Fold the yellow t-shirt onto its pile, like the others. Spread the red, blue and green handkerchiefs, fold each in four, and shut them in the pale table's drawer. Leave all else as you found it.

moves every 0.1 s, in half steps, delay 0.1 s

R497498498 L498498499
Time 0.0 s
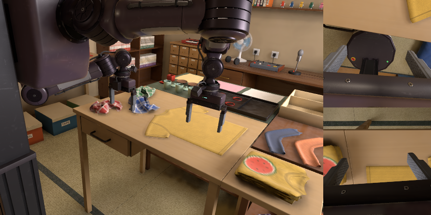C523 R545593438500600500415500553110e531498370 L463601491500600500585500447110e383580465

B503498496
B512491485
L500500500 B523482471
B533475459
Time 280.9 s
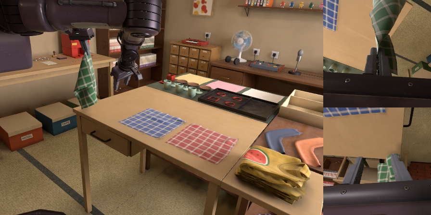C523 R457584509473582550434522428050e489503404 L412556543518595525407508535002e331465539

R485512505503498509500 L493498500503532509500
R484514506503498509500 L491498499503532509500
R485514505505498510500 L493498500505534508500
R485512505505498510500 L492498502505534508500
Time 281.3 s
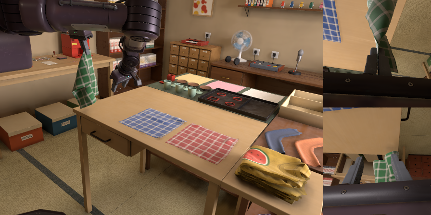C523 R455588510465578552433518428050e489505404 L411556543517596523418501557002e330464539

R485514505505498510500 L493498500505532508500
R486514507505498510500 L493496500505532508500e503490492
R484514506505498510500 L493498500503532509500
R485514505505500510500 L493498500503532509500
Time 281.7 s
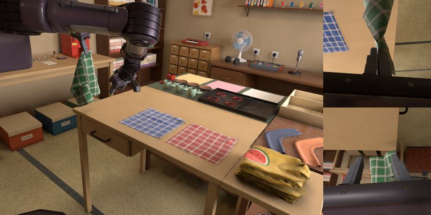C523 R452591512458573554433515427050e489508405 L410556543517596522435494576002e329462537

R487514506505500510500 L493498500505532508500
R486512507506498509500 L493498500505534508500
R484512506506498509500 L493498500505534508500
R484514506505498510500 L493498500505532508500
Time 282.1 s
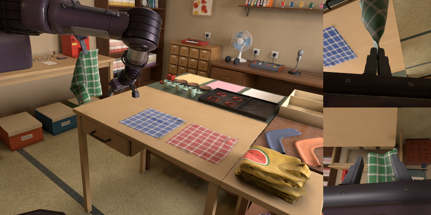C523 R449594513452567556433513427050e489512407 L409556544516597521457487590002e329461537

R486512507506498509500 L491498499503532509500
R487512506505500508500 L493496500503532509500
R485512505505500508500 L493496500503534507500
R487512506505498508500e498510518 L492498502503534507500e498492492
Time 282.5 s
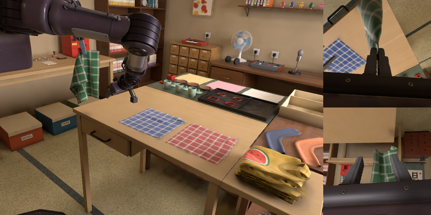C523 R446597515447561558432511427050e488515408 L408555544514597520482483597002e328460536

R487512506505498508500e499512521 L492498502503532507500
R487510506506498509500e498514518 L493496500503532507500
R485510505505500508500e497516515 L493498500503534507500
R488510504503500507500 L493498500505534508500
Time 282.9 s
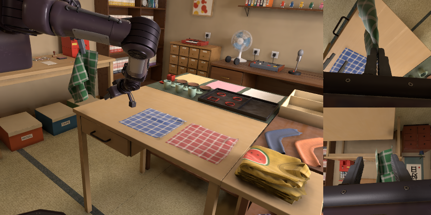C523 R444600516442556560433509426050e488517411 L407555544514597519508480598002e327458534

R490508505505498508500 L493498500505532508500
R488508504505498508500 L493498500503532507500e499506504
R490508505504500505500 L493496500503532507500e497514512
R490508505504500505500 L492496502503532507500
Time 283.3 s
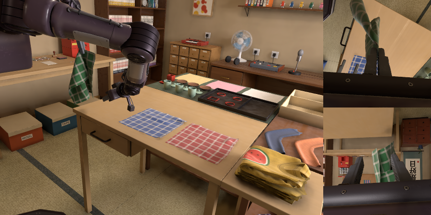C523 R442603518439550561433508426050e487520413 L406555544513597518534479592002e327458535

R490508505504500505500 L492498502502534508500
R489506502503500507500 L493498500503532507500
R494502501 L495498497502518504500
L497498498
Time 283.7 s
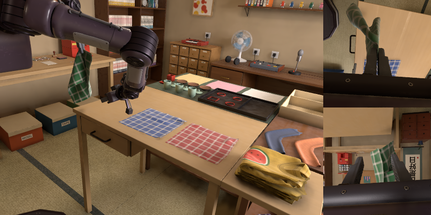C523 R440604519436546562433506426050e487523414 L405554545512598517555479581002e326457534

hold
L497500501500500500500
hold
hold
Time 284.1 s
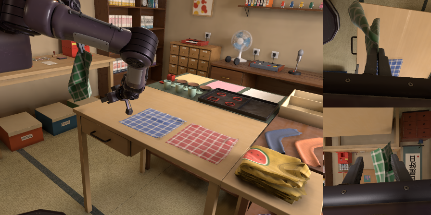C523 R440604519437546562433506426050e487523414 L405555545512598517556480580002e327457534

L497498498
hold
hold
hold
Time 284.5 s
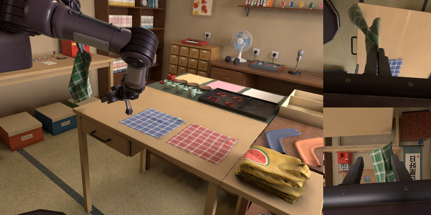C523 R440604519437546562433506426050e487523414 L405554545512598517556479580002e327457534

hold
hold
hold
hold
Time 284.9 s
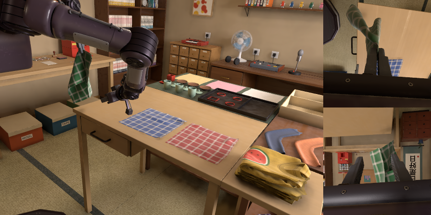C523 R440604519437546562433506426050e487523414 L405554545512598517556479580002e327457534

hold
hold
hold
hold
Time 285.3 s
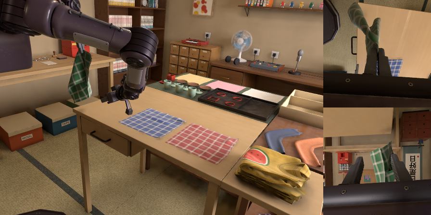C523 R440604519437546562433506426050e487523414 L405554545512598517556479580002e327457534

hold
hold
hold
hold
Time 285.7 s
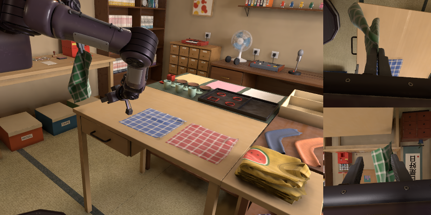C523 R440604519437546562433506426050e487523414 L405554545512598517556479580002e327457534

hold
hold
hold
hold
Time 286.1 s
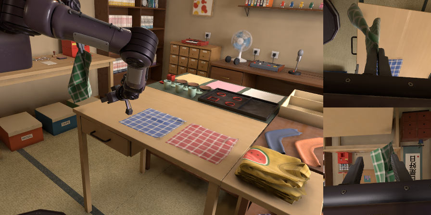C523 R440604519437546562433506426050e487523414 L405554545512598517556479580002e327457534

hold
hold
R487502498502504501495
R476504501504510505500
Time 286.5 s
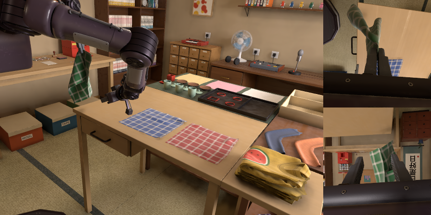C523 R439605519437546563432506427050e487524414 L405554545512598517556479580002e327457534

R471504500506512506500
R469502499506514506500
R466502501507516507500
R465506503507518507500
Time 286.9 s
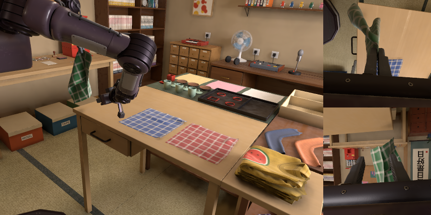C523 R432606519442540571424506435045e485528411 L405554545512598517556479580002e327457534

R465506503508518510500
R465504506508518510500
R464504508508520510500
R465506510509520508500
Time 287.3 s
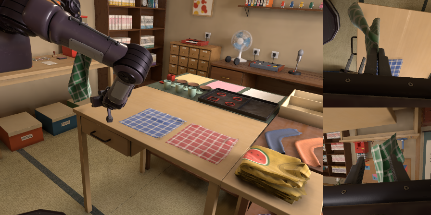C523 R425607521450531581415503447045e482536411 L405554545512598517556479580002e327457534

R467506514509520508500
R467504517509522508500
R472506518510522507500e475542517
R475506517509522504500
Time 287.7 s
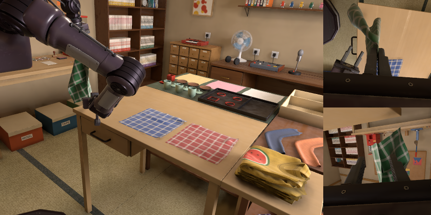C523 R418609524462523590408501461045e477546413 L405554545512598517556479580002e327457534

R475504517508522503500
R476504515508522503500
R477504514508520503500
R479504515506518502500
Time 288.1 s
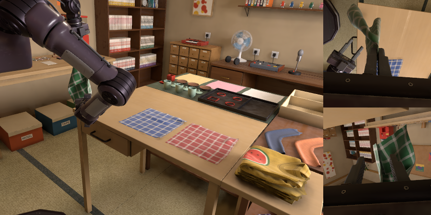C523 R413610528477517596403500477045e469555416 L404554545512598517556479580002e327457534

R480504520504514501500
R482504524504510501500
R488504533
R495504537
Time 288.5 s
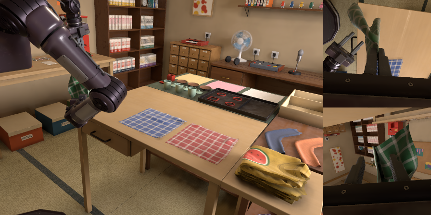C523 R410611534484514598401500484045e463561420 L404554545512598517556479580002e327457534

R498500525
R498500506
hold
hold
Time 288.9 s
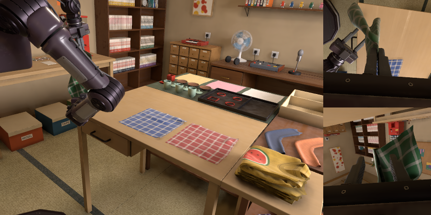C523 R409612538484514598401500484045e462562422 L404555545512598517556480580002e327457534

L499498497
hold
hold
hold
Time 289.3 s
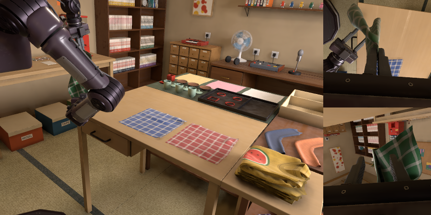C523 R409612538484514598401500484045e462562422 L405554545512598517556479580002e327457534

hold
R499498504
R500500512500500500496
R499500516e497498519
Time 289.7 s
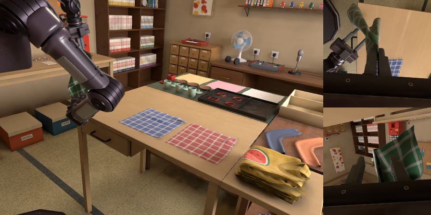C523 R410612539484514598401500484045e461562423 L405554545512598517556479580002e327457534

R499500516500500500492
R500500514
R500498514500500500496
R498498513
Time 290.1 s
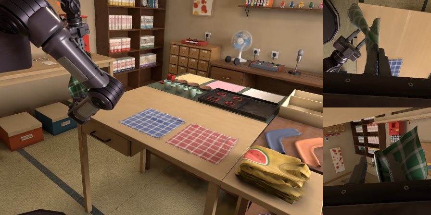C523 R410612543484514598401500484033e460562426 L405555545512598517556480580002e327457534

R501500513498500499497
R501500513
R500498514
hold
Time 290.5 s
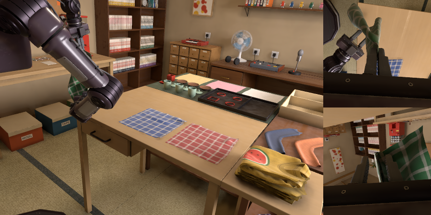C523 R410612546484514598401500484030e459562428 L405554545512598517556479580002e327457534

hold
R499500497500502500485
hold
R498500499
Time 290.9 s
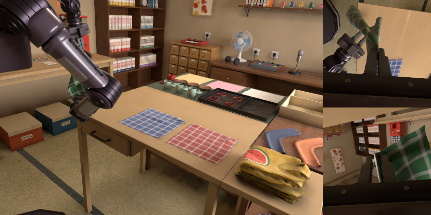C523 R410612547485514598401500485015e459562428 L404554545512598517556479580002e327457534

hold
R498498499
R498498499500498500485
hold
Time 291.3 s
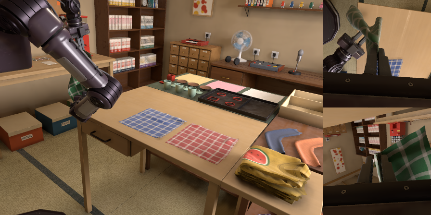C523 R410612547485514598401500484002e459562429 L404554545512598517556479580002e327457534

R500498500
hold
hold
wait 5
R508496488495500497500 L496498495498502496500
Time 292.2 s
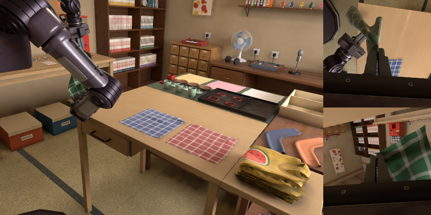C523 R410612547484514598401500484002e459562429 L404554545512598517556479580002e327457534

R515492477491498492500 L493498493497502493500
R519490472489494491500 L490498493495500492500
R519490472489494491500 L492498495495500492500e474520514
R520490473488496490500 L493500493495500492500e472526518
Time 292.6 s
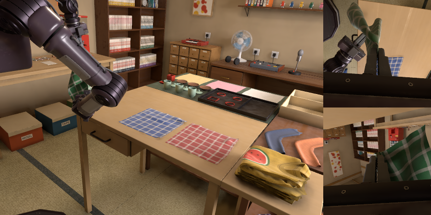C523 R413611542483522596402505482002e466557424 L403554544517598514555479581002e320460536

R520488473488494490500 L490502493494500491500e470526516
R521486471487494487500 L490500493494500491500e470522514
R520486470487494487500 L490500493494500491500e471518508
R520484470486494489500 L491500492494500491500
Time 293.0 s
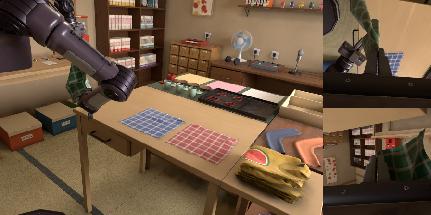C523 R418608536482533593403512477002e474549419 L401555543523597510554479582002e313465539

R521482468486494489500e531456485 L489500491495500490500
R521480468484494487500 L489502491493500488500
R521480468484494487500 L488504492492500490500e465532510
R520478470485494486500 L489504495492500490500e466538511
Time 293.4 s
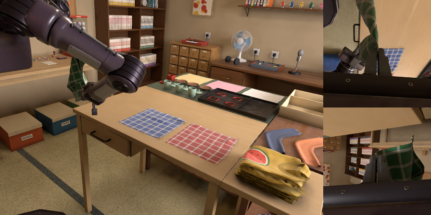C523 R423605530482545587406517471002e480540415 L399555542531595505552479583002e305470540

R520478470484492485500 L490504493493500488500e467536507
R518476469483492486500 L488504492493500488500
R515474469483494486500 L487506491493500488500
R514474471483494486500 L487506491493500488500
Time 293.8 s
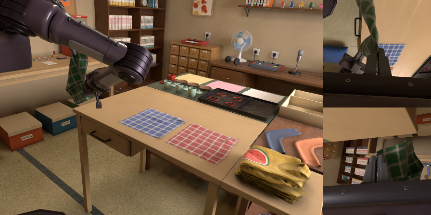C523 R427600523483557580410523464002e484531410 L397557541539592500550479584002e296477540

R516474472484492485500 L488508492493500488500
R516472472484492485500 L489510491492500490500
R513472473481494485500 L489510491492500490500e471536498
R510472473481494485500 L488510492493500488500e467544495
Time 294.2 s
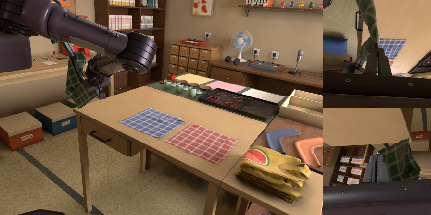C523 R431594517486569571415528456002e487523409 L395559539546589495549480585002e288484539

R509470475483492486500 L487510491493500488500
R507472474483492486500 L487510491493500488500
R506472476482494484500 L488512492493498488500
R504470479482494484500 L489516491492500487500
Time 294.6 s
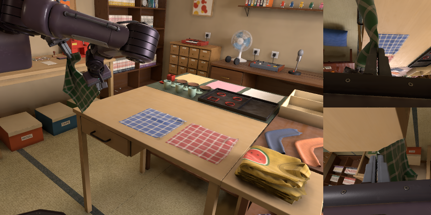C523 R433588511491579561421531447002e488517412 L392561538554584490546480586002e280492537

R501470479483494486500 L489516491492500487500
R500474481483494486500 L488516492493500488500
R500474481483492486500 L488516492495500490500
R499474483483492486500e496464550 L490516493492500490500
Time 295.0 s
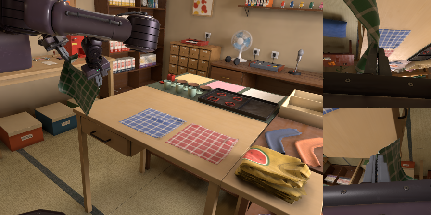C523 R434581507498587550427533440002e488512421 L390565537561578486545481587002e274498533

R497474486484494487500 L492518495492500490500
R499474490484494487500 L494518498495500490500
R500476493484494487500e487450553 L494518498494500491500e490522493
R499478494484494487500e481434552 L496518499494500491500
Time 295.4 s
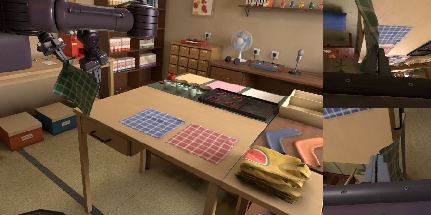C523 R434576505504592539434532432002e486502432 L388570536567572482543482588002e270502530

R498478496486494489500e479444546 L496520499494498491500
R497478498486494489500e480456542 L497518501495498490500
R497480498486496489500e478458541 L497518498495500490500
R495484497488496490500e476464537 L496520499494500491500
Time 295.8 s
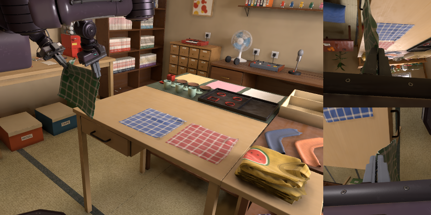C523 R434571504511595529440530426002e481491441 L388574536572566479542484589002e268505528

R496482499489496488500e474462536 L497518501495500492500
R496484499488494490500e470464535 L498518499495500492500
R494486498489496491500e474470529 L498516499496500495500
Re485484516 L497510498498500496500
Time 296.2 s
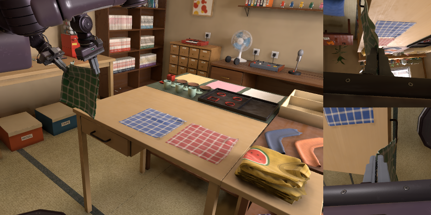C523 R432568505518596521445528421002e475483448 L387579537576560476541485590002e269506528

hold
R502498497500498500500
hold
hold
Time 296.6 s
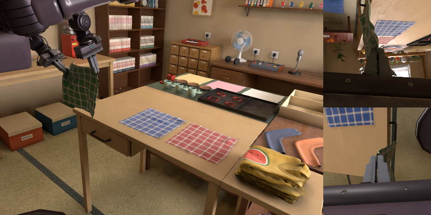C523 R432567505520596520446527421002e475483449 L387580537577559475541485590002e268506528

hold
hold
hold
hold
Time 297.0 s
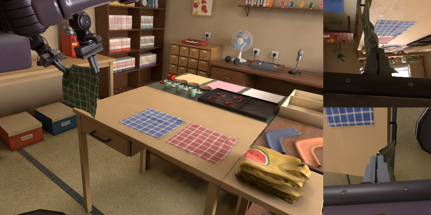C523 R432567505520596520446527421002e475483449 L387580537577559475541485590002e268506528

L502498497
hold
hold
hold
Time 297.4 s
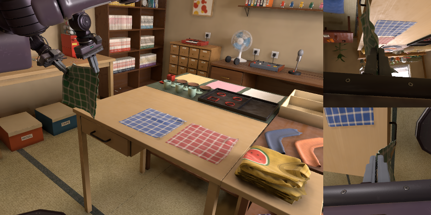C523 R432567505520596520446527421002e475483449 L387580537577559475541485590002e269506528

hold
hold
hold
R499518497e497498505 L499518497499498502500
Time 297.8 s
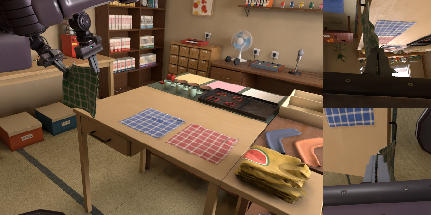C523 R432567505520596520446527421002e475483449 L387580537577559475541485590002e269506528

R499536497499500502500e495500508 L499540497
R500540500e498516511 L501546498499498502500e520512518
R500540500499500502500 L500546500e520516518
R499540497499500502500 L499546497499498502500
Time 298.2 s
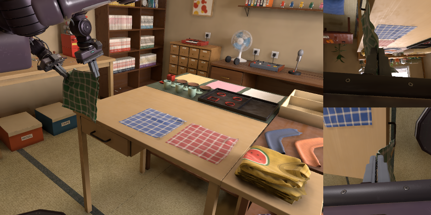C523 R432575505519596519445526420002e474485451 L387588537576560475540487591002e272508531

R501540496499500502500 L501544498
R499540497499500502500 L499546497499498502500
R501538498 L499544497496496502500
R506532506497500501500 L503534502491490506500
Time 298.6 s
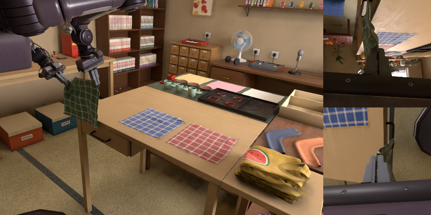C523 R432584505518597517445525420002e474491453 L387599537576560476539488591002e277510535

R512528515 L506526506482484512500
R515526517499500502500 L506522506479482515500
R515524517 L506520506479482515500
R515524517499500502500 L507518507479480515500
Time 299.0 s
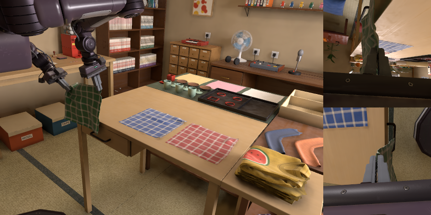C523 R434591509517597516445523420002e474494455 L388605539574563476528504596002e281512538

R515526517 L507520507479480515500
R515526517 L505522508479482515500
R515524517499500502500 L506520506477482514500
R514524519 L506520506477482514500
